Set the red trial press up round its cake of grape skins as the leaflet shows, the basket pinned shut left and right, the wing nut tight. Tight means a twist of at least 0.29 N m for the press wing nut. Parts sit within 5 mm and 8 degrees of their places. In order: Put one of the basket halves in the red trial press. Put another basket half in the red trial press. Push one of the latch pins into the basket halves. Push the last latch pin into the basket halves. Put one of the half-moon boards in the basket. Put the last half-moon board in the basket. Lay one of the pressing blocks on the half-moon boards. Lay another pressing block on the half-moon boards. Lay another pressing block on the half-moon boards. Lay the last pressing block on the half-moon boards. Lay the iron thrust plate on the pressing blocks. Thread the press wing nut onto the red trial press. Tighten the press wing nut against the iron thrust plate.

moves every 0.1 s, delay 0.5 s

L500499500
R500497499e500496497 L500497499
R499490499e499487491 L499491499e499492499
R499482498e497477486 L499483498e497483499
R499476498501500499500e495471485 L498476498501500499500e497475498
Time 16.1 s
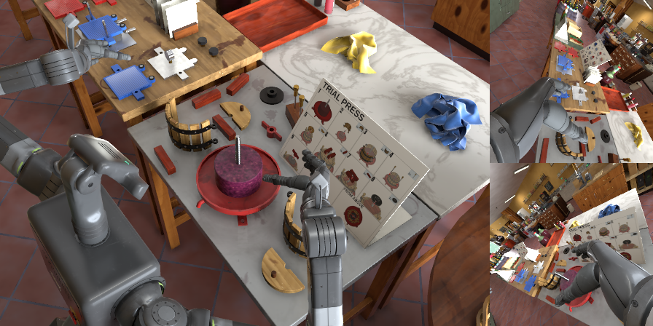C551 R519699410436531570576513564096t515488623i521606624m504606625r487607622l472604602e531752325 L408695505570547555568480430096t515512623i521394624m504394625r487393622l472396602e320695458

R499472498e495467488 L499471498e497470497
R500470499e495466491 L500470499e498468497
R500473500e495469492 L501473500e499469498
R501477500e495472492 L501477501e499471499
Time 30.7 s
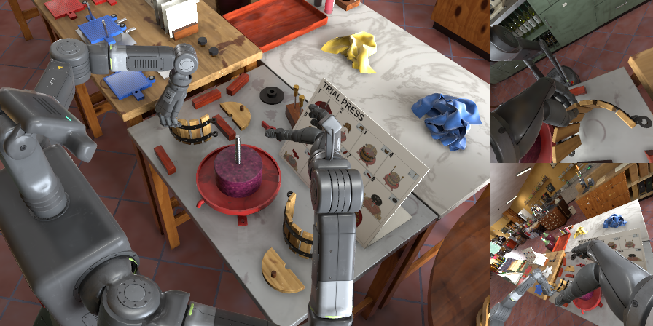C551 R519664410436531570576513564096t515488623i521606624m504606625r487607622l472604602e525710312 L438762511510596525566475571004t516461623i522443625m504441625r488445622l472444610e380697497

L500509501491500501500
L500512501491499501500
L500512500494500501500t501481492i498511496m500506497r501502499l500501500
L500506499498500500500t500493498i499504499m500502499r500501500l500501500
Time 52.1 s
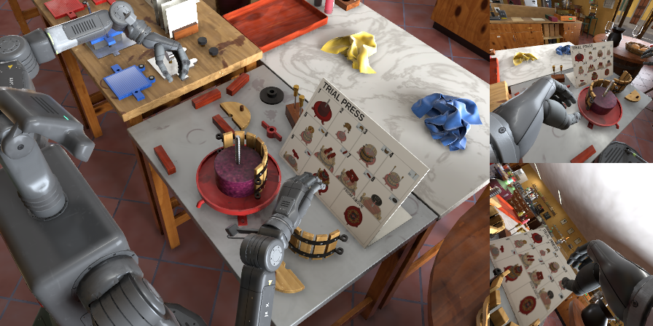C551 R532730413556564552514430570030t515524624i521569625m504569625r488570622l472572609e490759306 L445723513524575438406501465020t515471625i521436625m504436626r488436622l472433610e348690491

R499517498498498521500
R499516498497498520500
R498516499497498520500
R498516499497497520500
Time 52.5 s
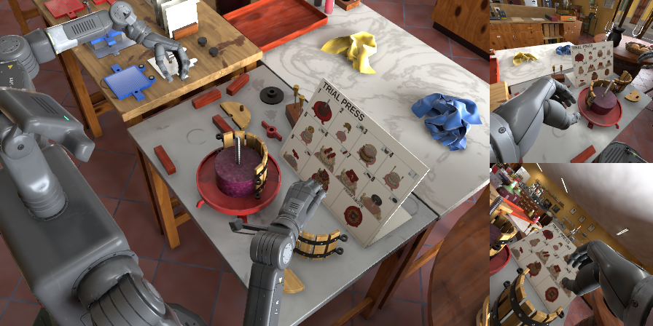C551 R531737413535579550531439573030t515524624i521569625m504569625r488570622l472572609e493757307 L445723513524575438406501465020t515471625i521436625m504436626r488436622l472433610e348690491

R498518498497497520500
R499523498498498514500
R500527499
R500522499
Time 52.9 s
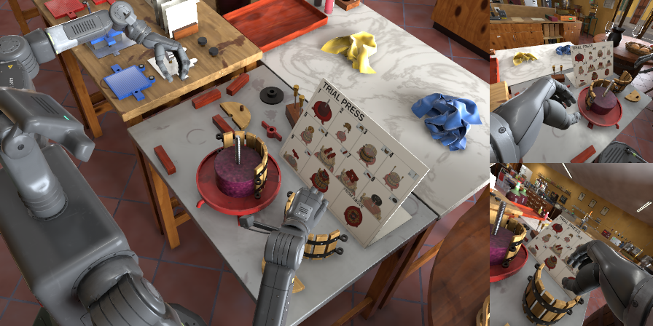C551 R530744413511587548545452576030t515524624i521569625m504569625r488570622l472572609e495755307 L445723513524575438406501465020t515471625i521436625m504436626r488436622l472433610e348690491

hold
hold
hold
hold
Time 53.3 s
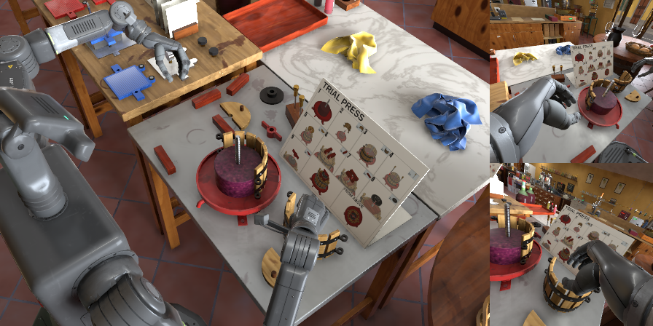C551 R528752413488588545552467579030t515524624i521569625m504569625r488570622l472572609e496755308 L445723514524575438406501465020t515471625i521436625m504436626r488436622l472433610e348690491

R501510499
R501520499
R501527499500500501500
R501523499
R501520499
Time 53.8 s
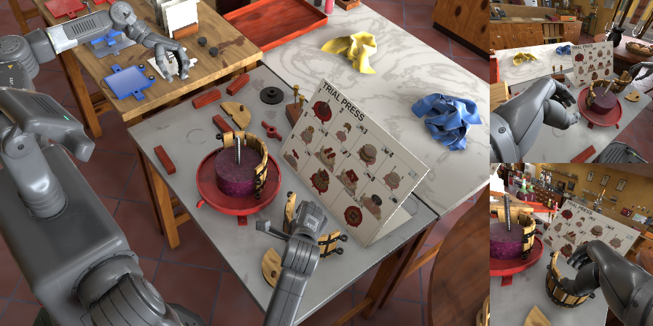C551 R528757413487588545552468579030t515524624i521569625m504569625r488570622l472572609e494756306 L445723513524575438406501465020t515471625i521436625m504436626r488436622l472433610e348690491

R501515499t500502500i500497500m500497500r500497500l500497500
R500510499t500504500i500495500m500495500r500495500l500495500
R500505499i500495500m500495500r500495500l500495500
Rt500504500i500495500m500495500r500495500l500495500
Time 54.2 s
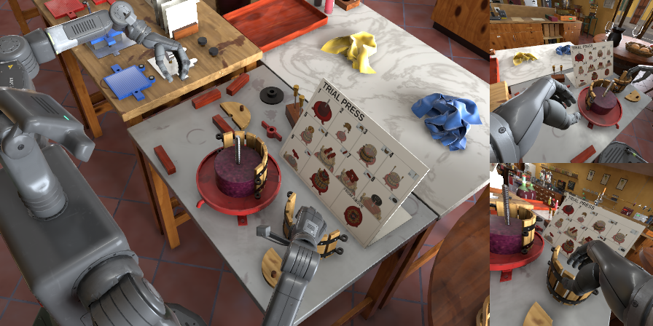C551 R528765413486588545552468579030t515524624i521569625m504569625r488570622l472572609e492757306 L445723513524575438406501465020t515471625i521436625m504436626r488436622l472433610e348690491

Rt500503500i500495500m500495500r500495500l500495500
Rt500503500i500495500m500495500r500495500l500495500
Rt500503500i500494500m500495500r500495500l500495500
Rt500504501i500499500m500495500r500494500l500495500
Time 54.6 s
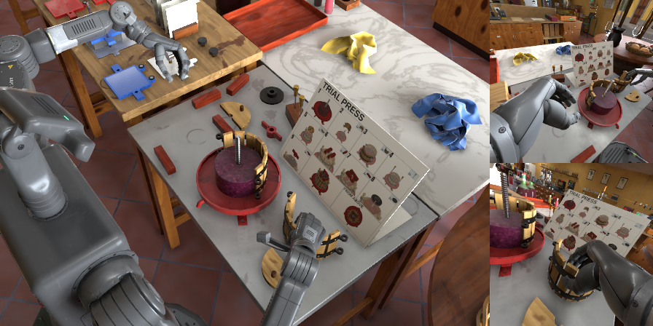C551 R528771413486588545552468579023t515527624i521565625m504565625r488566622l472568609e489759305 L445723513524575438406501465020t515471625i521436625m504436626r488436622l472433610e348690491

Rt499499500i500500499m500495500r500494500l500495500
Rm500494500r500494500l500495500
Rt500504499i500497499m500500499l500499500
Rt501516496i500491498m500499498l501500500
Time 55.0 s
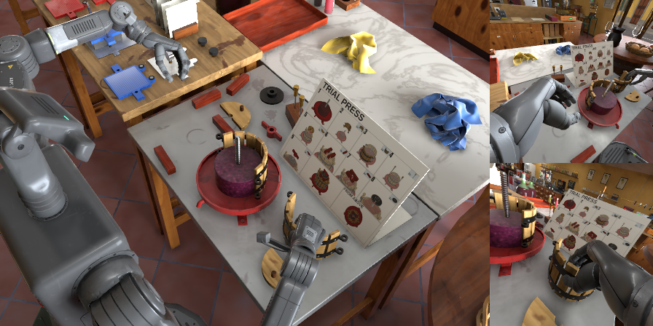C551 R528771413486588545552468579015t516530624i521561626m504559625r488560622l472562609e489759305 L445723513524575438406501465020t515471625i521436625m504436626r488436622l472433610e348690491

Rt502524492i499487496m500497497l500499500
Rm500495498l500499500
Rt501523492i499485495m500494498l500498499
Rl501498499
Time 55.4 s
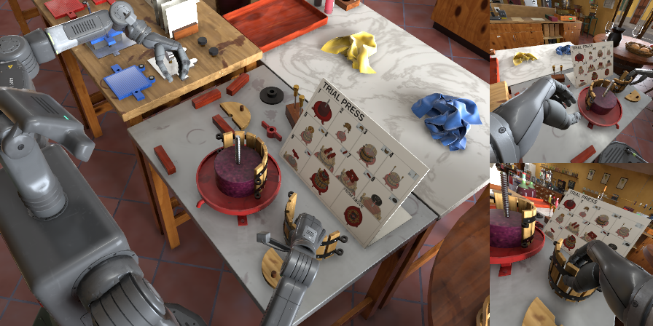C551 R528771413486588545552468579013t515529625i521561625m504554626r488553622l472556609e489759305 L445723513524574438406501465020t515471625i521436625m504436626r488436622l472433610e348690491

Rt500523491i500485494m501494497
R501498499
R501497499t500524491i499484494
R500494499t500526489i499483493l499500500
R500491499t500527489m500494497
R500487499
R500484499l500499500
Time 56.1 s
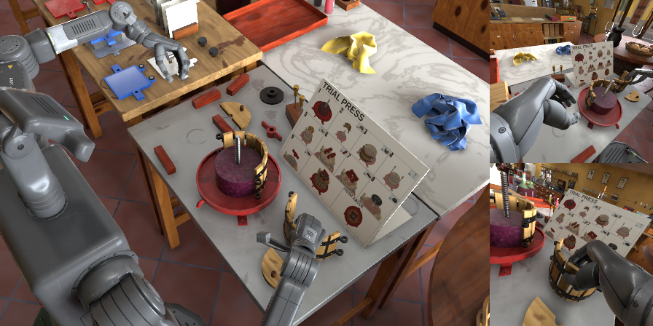C551 R528771412486588545552468579008t517534624i521560626m504554625r488552622l473556609e489759305 L445723513524575438406501465020t515471625i521436625m504436626r488436622l472433610e348690491

R500480499e504499504
R501478499
R501484499
hold
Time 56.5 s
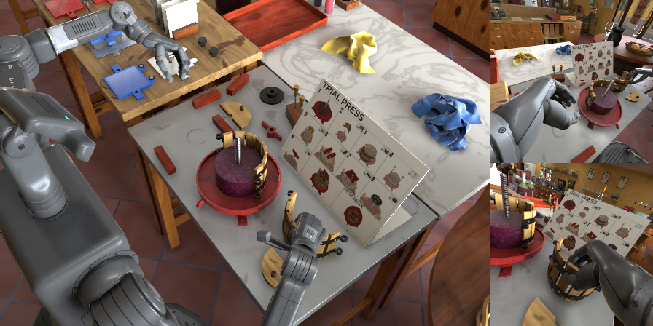C551 R528769413486588544553469579008t517534624i522560626m504554625r487552622l472557609e490758305 L445723514524575438406500465020t515471625i521436625m504436626r488436622l472433610e348690491

Rt499527489r500499499l501498499
hold
R500498499501500499500t498527489r501496498
hold
